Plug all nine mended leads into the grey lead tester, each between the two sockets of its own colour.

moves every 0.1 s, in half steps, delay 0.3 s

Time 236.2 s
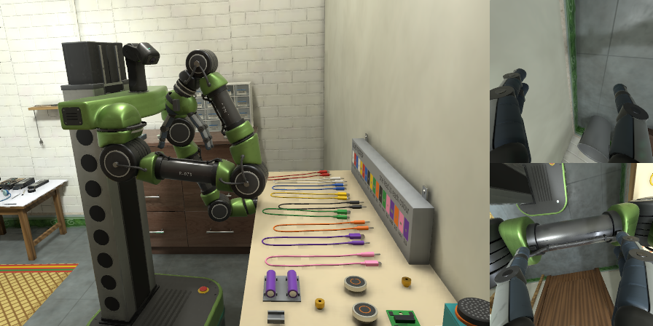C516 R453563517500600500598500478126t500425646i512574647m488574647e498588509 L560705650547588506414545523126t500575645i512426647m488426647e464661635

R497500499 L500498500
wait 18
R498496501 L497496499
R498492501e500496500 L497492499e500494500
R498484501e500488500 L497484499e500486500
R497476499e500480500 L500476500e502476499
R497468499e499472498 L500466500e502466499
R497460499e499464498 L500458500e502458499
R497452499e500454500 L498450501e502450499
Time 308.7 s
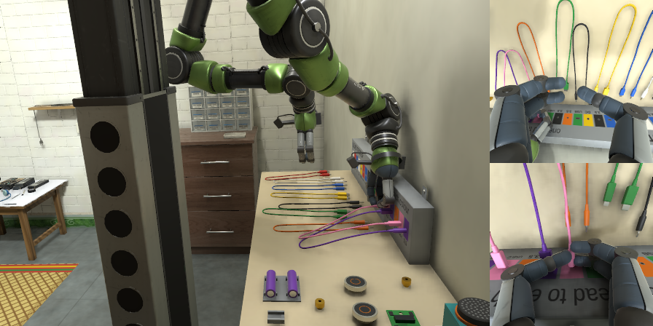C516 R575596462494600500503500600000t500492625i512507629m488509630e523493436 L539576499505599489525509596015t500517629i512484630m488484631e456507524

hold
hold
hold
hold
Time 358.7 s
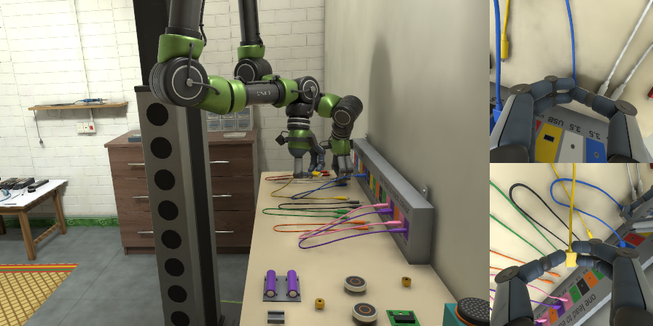C516 R543586501534592521560462570009t500485628i512508630m488512630e462515456 L573604540502599486487514598000t500507628i512495631m488495631e506518576

L506476499517490502500
L503484501
Lt500500501m500501500
L499496503503498501500m500501500
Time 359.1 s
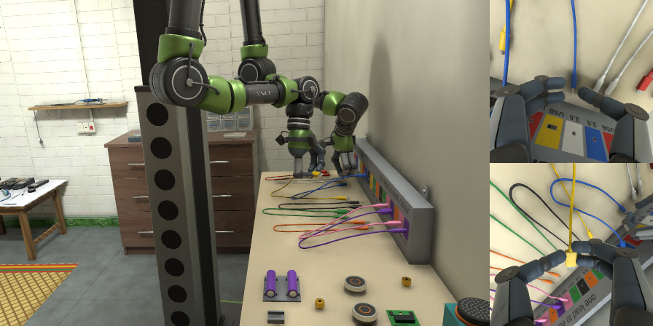C516 R543586501534592521560462570009t500485628i512508630m488512630e462515456 L574601540501600494482506598016t500518629i512484631m488484631e509518574

L498498501i500501500
hold
hold
L494508501
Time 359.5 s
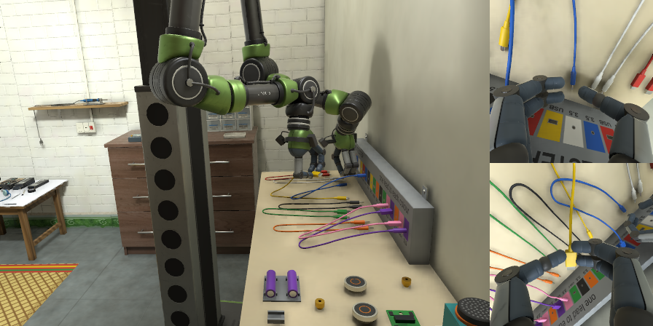C516 R543586501534592521560462570009t500485628i512508630m488512630e462515456 L574599541500600498480502598017t500518630i512483631m488484631e510518573

L492518502500498500500
L490532503500496500500
L490542503
L493544504
L496542502
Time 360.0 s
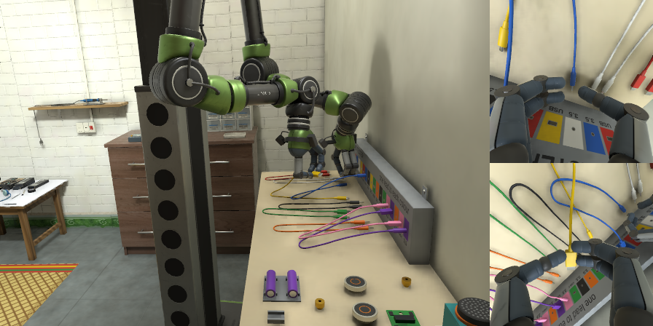C516 R543586501534592521560462570009t500485628i512508630m488512630e462515456 L574600541500600498479502598017t500518630i512484631m488484631e511518573

L498536501
L498528501
hold
hold
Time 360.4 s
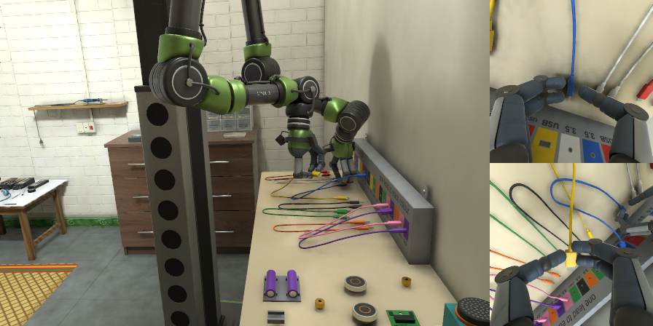C516 R543586501534592521560462570009t500485628i512508630m488512630e462515456 L573608541500600498478502598017t500518630i512484631m488484631e513518571

hold
L497506499
hold
hold
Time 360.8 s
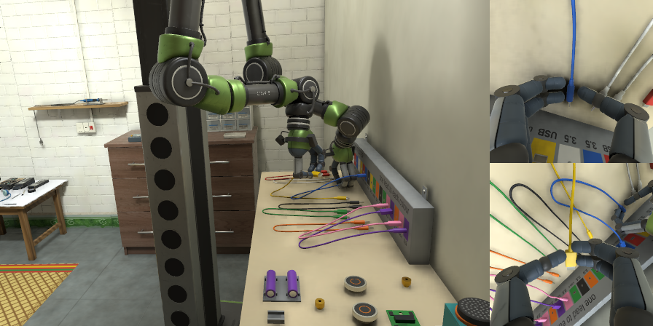C516 R543586501534592521560462570009t500485628i512508630m488512630e462515456 L573610541500600499478501597016t500517629i512484631m488484631e513518571

L497506499497500499500t500496501i500505500m500505500
L497508499495500498500
L498508501485500497500i500505500m500505500
L498508501478500496500t500497502i500505500m500505500
L496510502472500494500t500497502i500505500m500505500
L498512501471500493500t500503502i500505500m500501500
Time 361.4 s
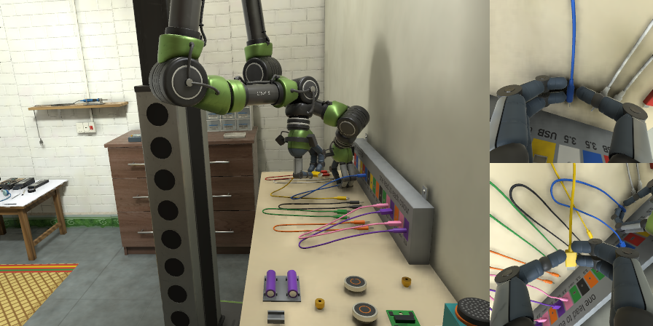C516 R543586501534592521560462570009t500485628i512508630m488512630e462515456 L573610541501600498478502597010t500514628i512487631m488487631e513518571

L498512501477500494500t500500501i500503498m500503498
Lt500499501i500503498m500504498
Lt500498501i500503498
Li500504498
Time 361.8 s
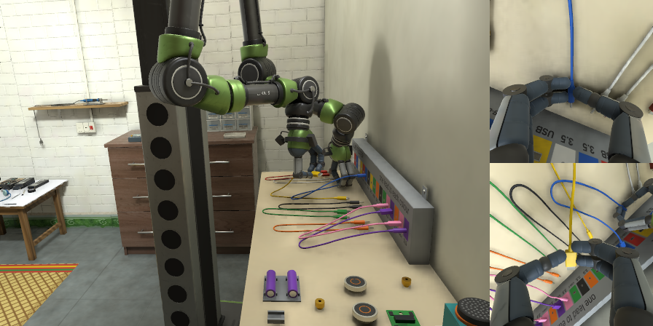C516 R543586501534592521560461570009t500485628i512508630m488512630e462515456 L573610541503599486478515596003t500511627i512490631m488490631e508518574

hold
Lt500498501m500505498
hold
L497504499t500497500i500505497m500506497
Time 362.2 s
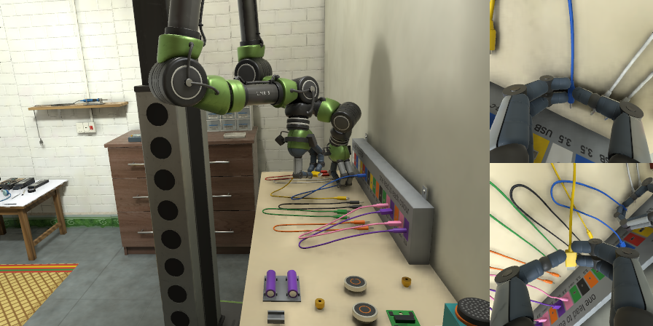C516 R543586501534592521560461570009t500485628i512508630m488512630e462515456 L573610541505598480478521595002t500510626i512491631m488490631e506518576

L497500499
L497498499
L497496499t500495499i500506497m500507497
Lt500497500i500505498m500505498
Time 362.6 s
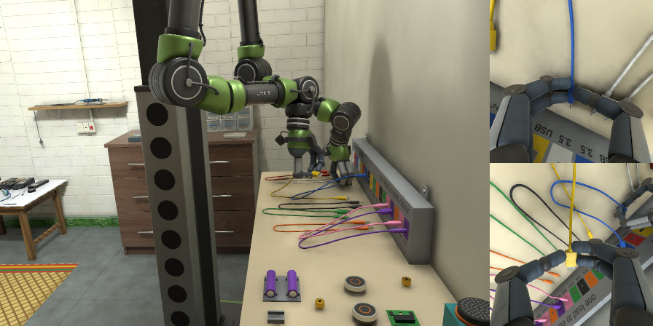C516 R543586501534592521560461570009t500485628i512508630m488512630e462515456 L573610541505598480478521595002t500510626i512491630m488490631e506518576

Lt500500501i500503499m500503498
L498498501
hold
hold
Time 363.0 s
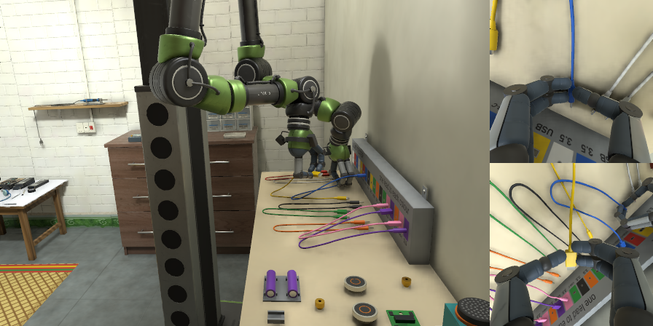C516 R543586501534592521560462570009t500485628i512508630m488512630e462515456 L573610541505598480478521595002t500510627i512491630m488490631e505518576

L498502501508500503500t500498500
L499504498515500503500
L499506498521500505500m500503499
L499506498518500504500
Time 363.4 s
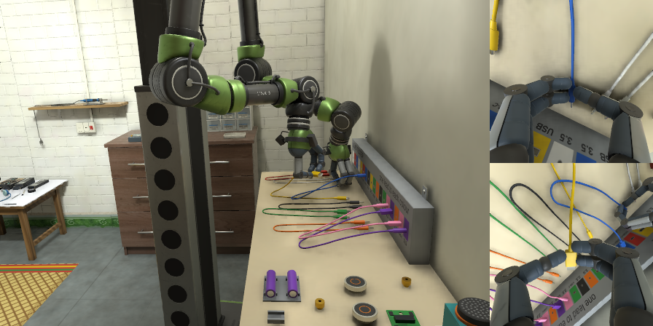C516 R543586501534592521560462570009t500485628i512508630m488512630e462515456 L573610541505598480478521595002t500511628i512492630m488491630e505518576

L499504498514500504500
hold
hold
hold
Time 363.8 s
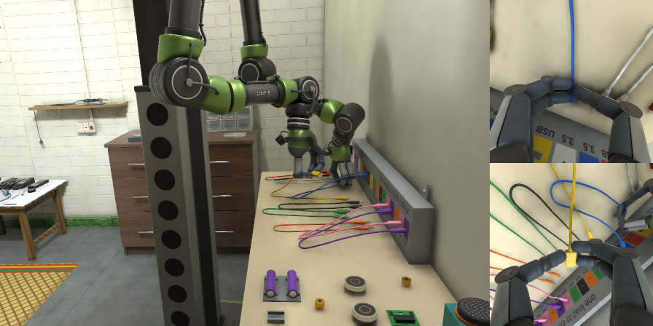C516 R543586501534592521560462570009t500485628i512508630m488512630e462515456 L573610541502599489478511597002t500511628i512492630m488491630e509518574

hold
L498502501
L498498501
L498496501
L498492501
